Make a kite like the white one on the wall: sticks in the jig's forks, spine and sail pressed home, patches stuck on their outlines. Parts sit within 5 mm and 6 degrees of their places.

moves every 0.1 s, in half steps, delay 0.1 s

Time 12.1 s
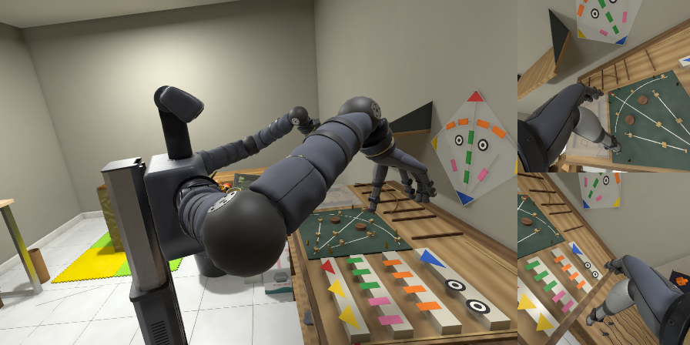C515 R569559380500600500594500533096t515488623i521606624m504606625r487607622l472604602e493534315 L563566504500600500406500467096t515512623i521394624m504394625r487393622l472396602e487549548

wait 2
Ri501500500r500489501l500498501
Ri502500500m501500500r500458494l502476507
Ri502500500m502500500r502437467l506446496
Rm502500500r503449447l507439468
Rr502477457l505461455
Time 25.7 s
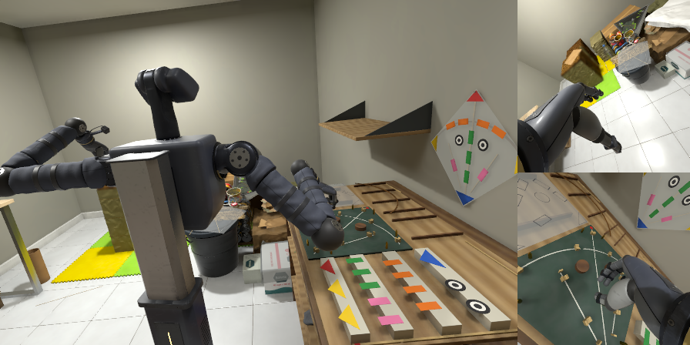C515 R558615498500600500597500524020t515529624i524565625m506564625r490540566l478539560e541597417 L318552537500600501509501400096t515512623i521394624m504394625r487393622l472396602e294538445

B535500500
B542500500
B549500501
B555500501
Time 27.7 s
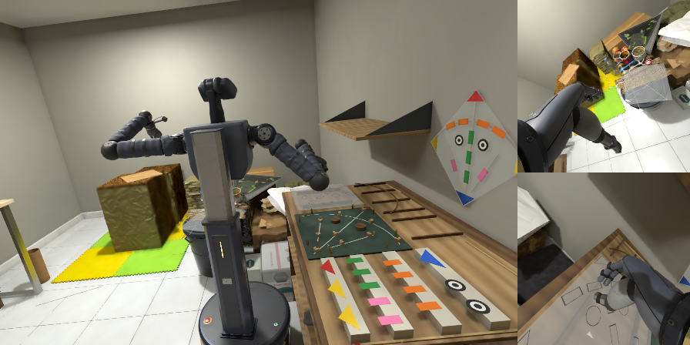C515 R579615618500600500597500525020t515529624i524565625m506564625r490540566l478539560e561597535 L338552656500600500509500400096t515512623i521394624m504394625r487393622l472396602e315538561

B517500500
B508500500
B502500493
B499500477
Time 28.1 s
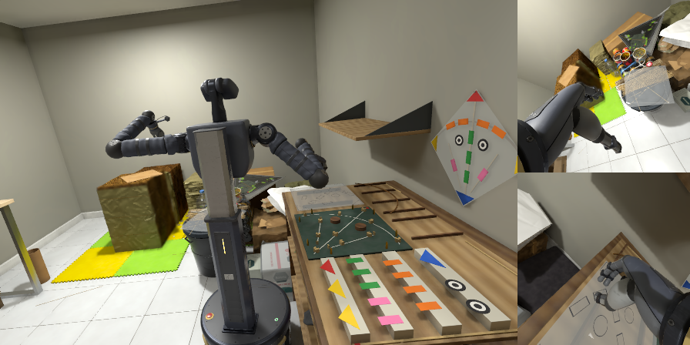C515 R580615624500600500597500524020t515529624i524565625m506564625r490540566l478539560e562597543 L339552662500600500509500400096t515512623i521394624m504394625r487393622l472396602e316538570

R500498496 L501498497 B499500458
R503500498 L505500504 B500500446
B500500444
B500500452
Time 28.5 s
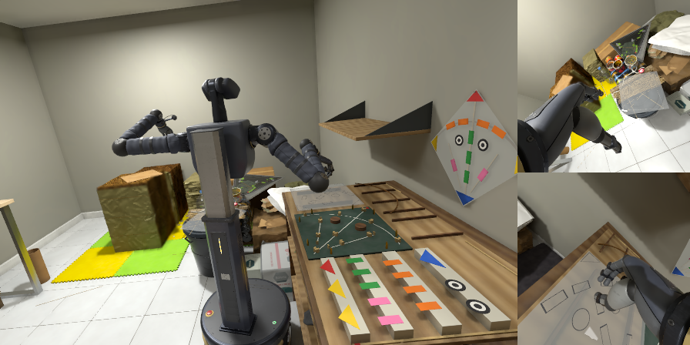C515 R587615607500600500599500512020t515529624i524565625m506564625r490540566l478539560e560597531 L352552674501600500497500400096t515512623i521394624m504394625r487393622l472396602e317538583

B500500469
R497498499 B500500488
R497500502 L494500497
hold
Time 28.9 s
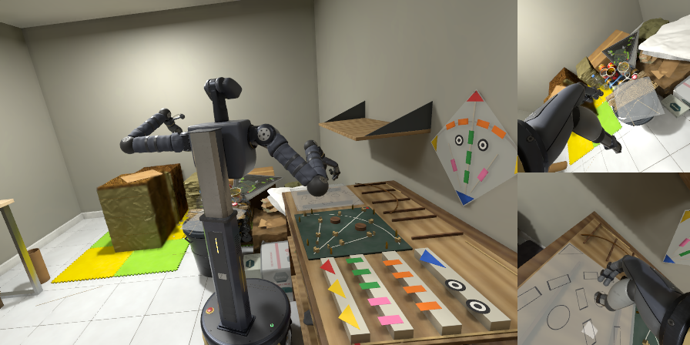C515 R590615596500600500600500504020t515529624i524565625m506564625r490540566l478539560e556597520 L362552682500600500489500401096t515512623i521394624m504394625r487393622l472396602e320538596

hold
hold
hold
hold
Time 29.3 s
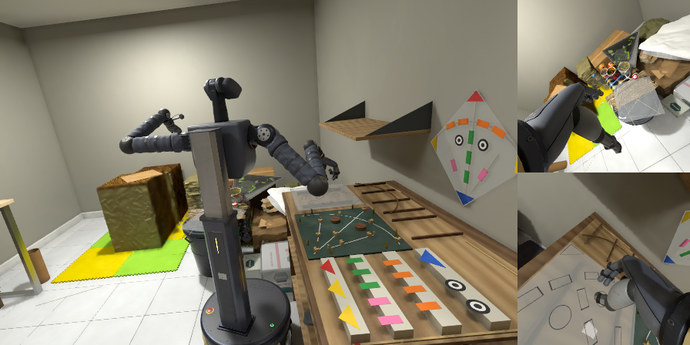C515 R589615596500600500600500505020t515529624i524565625m506564625r490540566l478539560e556597520 L361552681500600500489500401096t515512623i521394624m504394625r487393622l472396602e320538595

R513524499
R531546501497502499500
R561544501496504500500
R590528503497504499500
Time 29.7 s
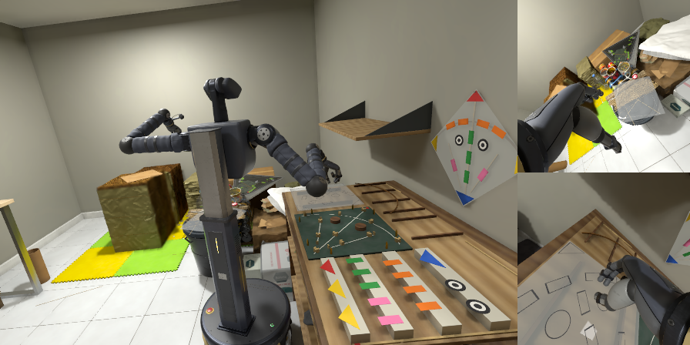C515 R594621596500600498600500504020t515529625i524565625m506564625r490540566l478539560e555598520 L361552681501600500489500401096t515512623i521394624m504394625r487393622l472396602e320538595

R603514502497504499500e532482516
R607506500497504499500e538476522
R608502502497502499500e539476526
R608504502497502499500e539476531
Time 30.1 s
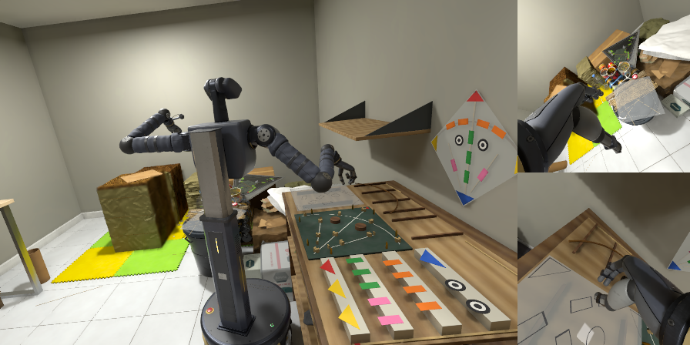C515 R619624596499600496600501501020t515529625i524565625m506564625r490540566l478539560e563593525 L361552681501600500489500401096t515512623i521394624m504394625r487393622l472396602e320538595

R608504502497504499500
R608502502497504499500
R606502503496504498500
R606504503
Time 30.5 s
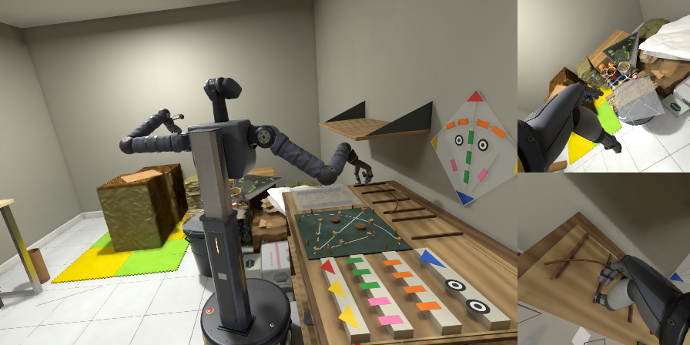C515 R641625597499600493600501498020t515529625i524565625m506564625r490540566l478539560e572588534 L361552681500600500489500401096t515512623i521394624m504394625r487393622l472396602e320538595

R608504502497502499500
R608504502497504499500
R606502503496504498500
R602504503496502498500
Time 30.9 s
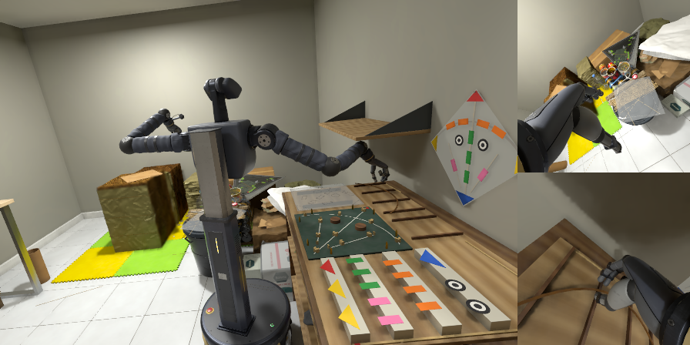C515 R661626596498600491600501496020t515529625i524565625m506564625r490540566l478539560e577584544 L361552681501600500489500401096t515512623i521394624m504394625r487393622l472396602e320538595

R581510503
R555516503499502498500
R529510502
hold
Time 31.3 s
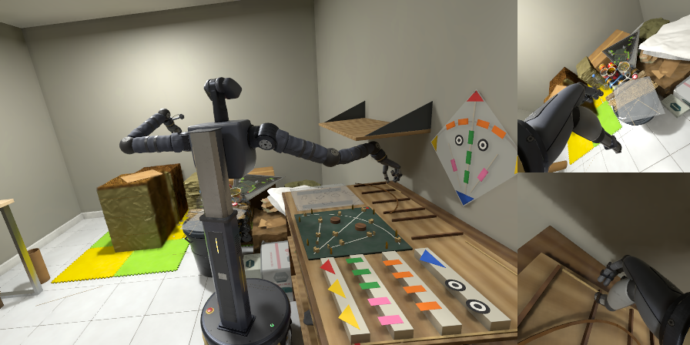C515 R676629597498599490600501494020t515529625i524565625m506564625r490540566l478539560e582577562 L361552681500600500489500401096t515512623i521394624m504394625r487393622l472396602e320538595

R501500502
hold
R498504501
R499518503
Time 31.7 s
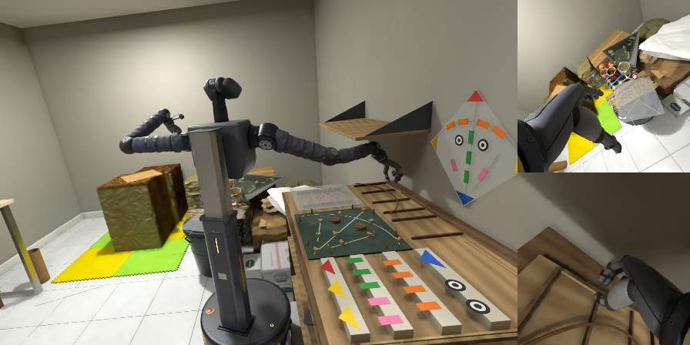C515 R677629597499599490600501494020t515529625i524565625m506564625r490540566l478539560e582576564 L361552681500600500489500401096t515512623i521394624m504394625r487393622l472396602e320538595

R500534504
R500540504
R499536503
R500526500
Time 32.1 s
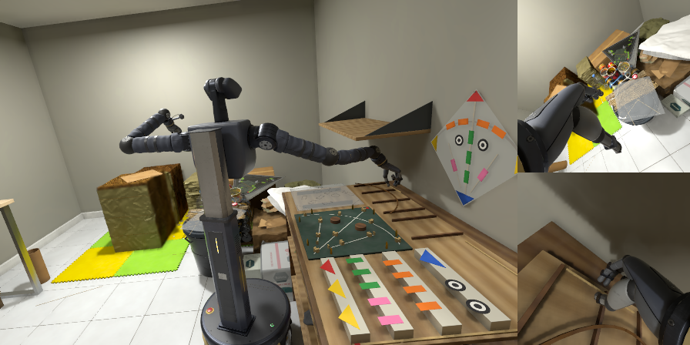C515 R677635597499599490600501494020t515529625i524565625m506564625r490540566l478539560e582577567 L361552681500600500489500401096t515512623i521394624m504394625r487393622l472396602e320538595

R499516498
R500508500
hold
hold
